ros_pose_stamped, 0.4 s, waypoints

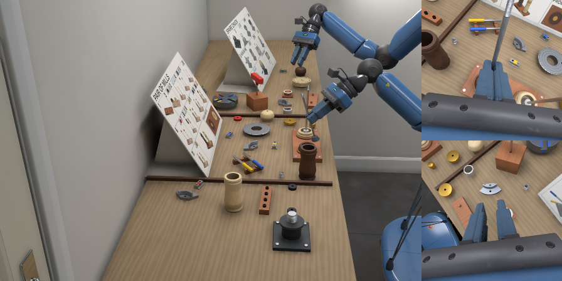R 629 -217 964, 29 63 -72, 91 -42 0, 20. L 537 280 950, 73 34 -60, 42 -91 0, 5. Base. Camera 461 1769 1614, 23 -86 -45, -97 -24 -4
right_pose: {position: {x: 0.6292, y: -0.2167, z: 0.9645}, orientation: {x: -0.780, y: -0.502, z: -0.314, w: 0.200}}
right_gripper: {position: 0.0197}
left_pose: {position: {x: 0.5368, y: 0.2797, z: 0.9498}, orientation: {x: -0.873, y: -0.191, z: -0.438, w: 0.096}}
left_gripper: {position: 0.0049}
base: {forward: 0.0000, left: 0.0000, turn_left: 0.000}

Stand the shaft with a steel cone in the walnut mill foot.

right_pose: {position: {x: 0.6292, y: -0.2167, z: 0.9644}, orientation: {x: -0.780, y: -0.502, z: -0.314, w: 0.200}}
left_pose: {position: {x: 0.5380, y: 0.2803, z: 0.9477}, orientation: {x: -0.806, y: -0.177, z: -0.552, w: 0.121}}
left_gripper: {position: 0.0000}
